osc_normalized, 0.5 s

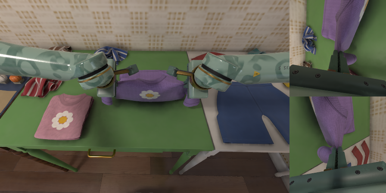R 505 -159 953, 58 0 -81, 81 0 58, 3. L 509 114 955, 58 -1 -81, -81 0 -58, 3. Base. Head 0 52. Camera 158 0 1323, 61 0 -79, 0 -100 0

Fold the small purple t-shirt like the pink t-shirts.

[-0.237, 0.002, -0.253, -0.011, 0.132, 0.001, 0.95, -0.235, -0.004, -0.256, 0.010, 0.131, 0.000, 0.96, 0.000, 0.000, 0.000, 0.000, 0.000]
